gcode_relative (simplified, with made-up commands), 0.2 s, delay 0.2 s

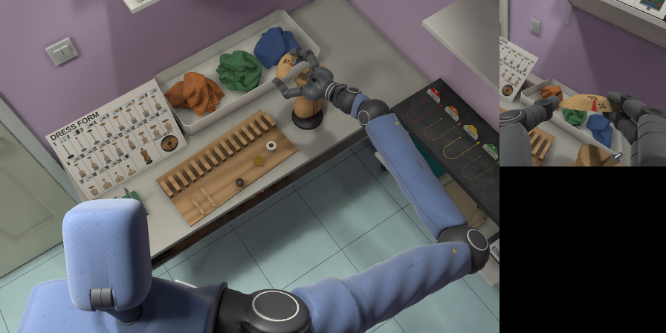R 943 -163 380, 57 78 -27, 81 -47 35, 78, tips 0 -51 176, 15 51 178, -15 47 178. Base. Camera -58 -271 1668, 44 12 -89, 16 -99 -5

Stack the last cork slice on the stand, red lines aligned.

G91 G1 X14.4 Y-21.9 Z-17.7 A8.5 B0.3 C-6.1 S63.1
